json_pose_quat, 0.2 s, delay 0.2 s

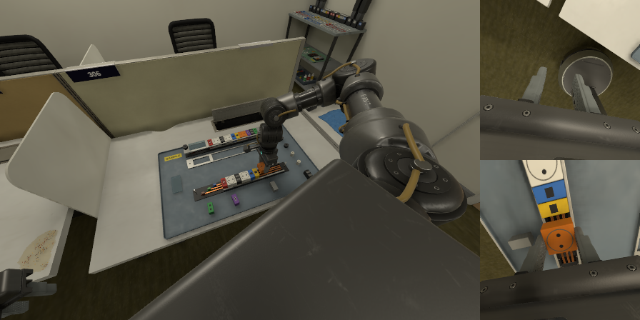R 391 -386 76, 0 0 -100, 96 -28 0, 44. L 360 350 207, 0 0 -100, 0 -100 0, 42. Base. Head -36 53. Camera 110 -44 687, 49 -36 -80, -59 -81 0
{"right": {"position": [0.391, -0.386, 0.076], "rotation": [0.002, -0.799, -0.602, 0.000], "gripper": 0.044}, "left": {"position": [0.360, 0.350, 0.207], "rotation": [0.001, 1.000, 0.001, 0.000], "gripper": 0.042}, "base": [0.000, 0.000, 0.000], "head": [-0.631, 0.922]}

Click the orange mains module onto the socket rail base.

{"right": {"position": [0.391, -0.384, 0.073], "gripper": 0.034}}
